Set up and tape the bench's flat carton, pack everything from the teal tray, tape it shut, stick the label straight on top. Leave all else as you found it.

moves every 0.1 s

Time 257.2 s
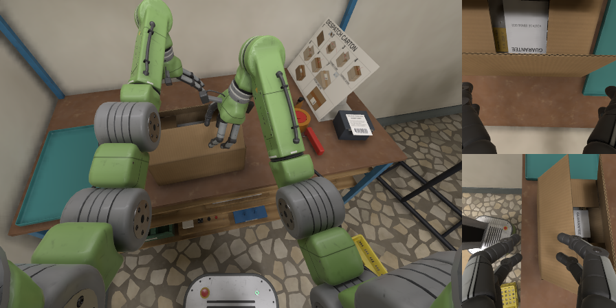C555 R488618349458590497479493597059t518463647i518538647m482537646r482462647e536596285 L450624398498600506402500478126t519601627i518398629m482399630r482602629e451578318 E500555

hold
hold
L500498498 B500500501
B503498511
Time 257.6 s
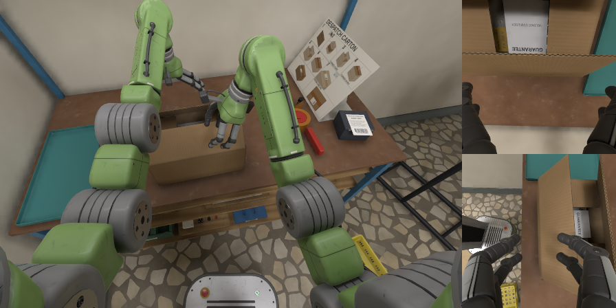C555 R488618349458590497478493597059t518463647i518538647m482538646r482462647e536596285 L450624398498600507402500478126t519601627i518398629m482399630r482602629e451578318 E500555

B508496528
B512494541
R500501501 B512494540
B508495527
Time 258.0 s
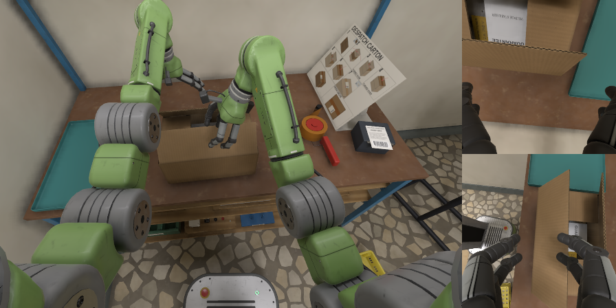C556 R488618349458591496478494597059t518463647i518538647m482538646r482462647e536596283 L450624398498600506402500478126t519601627i518398629m482399630r482602629e452578317 E500555

hold
hold
hold
hold
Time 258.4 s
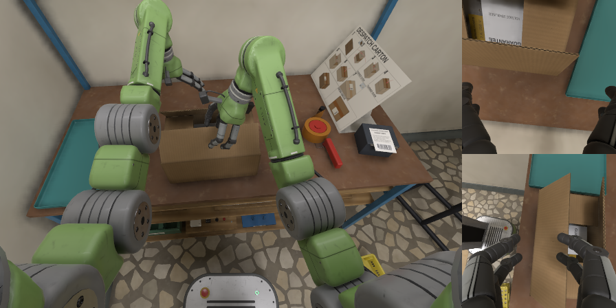C555 R488618348458590497478493597059t518463647i518538647m482538646r482462647e536596284 L450623397498600507402500478126t519601627i518398629m482399630r482602629e451578318 E500555

hold
hold
hold
hold
